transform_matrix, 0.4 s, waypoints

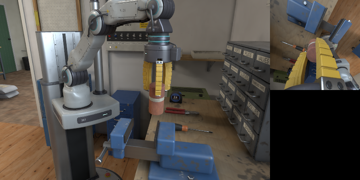R 550 124 229, 0 0 -100, -10 -100 0, 47. Camera 990 -249 417, -80 52 -31, 55 84 0
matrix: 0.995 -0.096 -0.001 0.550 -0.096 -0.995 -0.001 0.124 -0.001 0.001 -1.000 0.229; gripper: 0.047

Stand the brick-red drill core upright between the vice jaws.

matrix: 0.966 -0.260 -0.005 0.589 -0.260 -0.966 -0.001 0.049 -0.005 0.003 -1.000 0.227; gripper: 0.032
